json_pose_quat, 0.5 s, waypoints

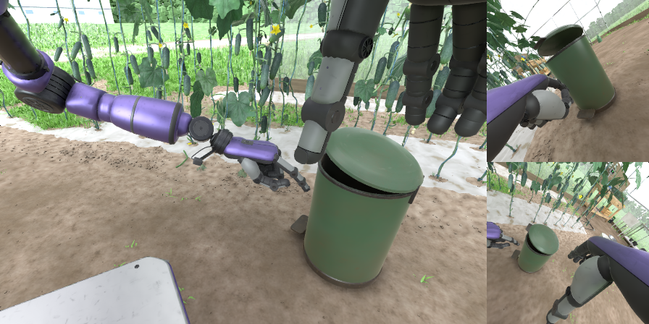R 584 -37 582, 0 0 -100, 100 0 0, 168, tips 26 -19 216, 37 182 218, 7 183 219, -22 184 213, -49 181 180. L 749 360 157, 30 -28 -91, -76 51 -41, 0, tips 57 -137 166, 51 -192 213, 9 -70 112, -17 -66 103, -38 -66 96. Camera 318 -197 688, 41 76 -51, 88 -48 0
{"right": {"position": [0.584, -0.037, 0.582], "rotation": [0.000, 0.707, 0.708, 0.001], "gripper": 0.168, "thumb": [0.026, -0.019, 0.216], "index": [0.037, 0.182, 0.218], "middle": [0.007, 0.183, 0.219], "ring": [-0.022, 0.184, 0.213], "little": [-0.049, 0.181, 0.180]}, "left": {"position": [0.749, 0.360, 0.157], "rotation": [0.071, -0.456, 0.865, -0.198], "gripper": 0.000, "thumb": [0.057, -0.137, 0.166], "index": [0.051, -0.192, 0.213], "middle": [0.009, -0.070, 0.112], "ring": [-0.017, -0.066, 0.103], "little": [-0.038, -0.066, 0.096]}}

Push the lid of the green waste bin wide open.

{"right": {"position": [0.584, -0.037, 0.581], "thumb": [0.026, -0.018, 0.216]}, "left": {"position": [0.767, 0.362, 0.200], "rotation": [0.141, -0.401, 0.846, -0.322], "thumb": [0.057, -0.137, 0.165]}}
